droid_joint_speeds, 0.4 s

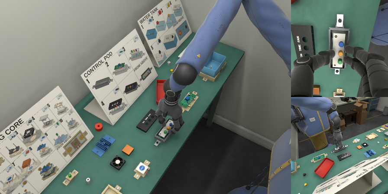R joints 128 19 -122 116 -58 24 16, 657 -17 850, 1 0 -100, -98 22 -1, 22, tips 0 -23 176, 15 22 178, -15 22 178. Torso joints 469. Camera 488 703 1888, 24 -61 -75, -93 -37 0

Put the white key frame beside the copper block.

[0.00, 0.00, 0.00, 0.00, 0.00, 0.00, 0.00, 0.90, 0.000, 0.013, 0.000, 0.000, -0.014, 0.000, 0.000, -0.014, 0.000, 0.000]
